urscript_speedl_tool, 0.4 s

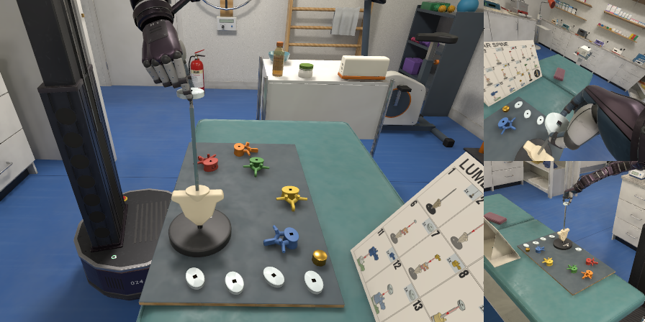R -88 172 506, 32 95 4, 12 0 -99, 20, tips 14 13 105, 12 55 106, 6 37 55, -8 36 48, -18 35 44. Base. Camera 525, 1 53 85, 100 -2 0

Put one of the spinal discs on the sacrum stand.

speedl(in_tool([-0.030, 0.002, 0.088, 0.01, 0.00, -0.02]), a=5)
rq_move(237)
set_thumb([-0.002, 0.001, 0.000])
set_index([0.000, 0.000, 0.000])
set_middle([0.000, 0.000, 0.000])
set_ring([0.000, 0.000, 0.000])
set_little([0.000, 0.000, 0.000])
set_base([0.000, 0.000, 0.000])
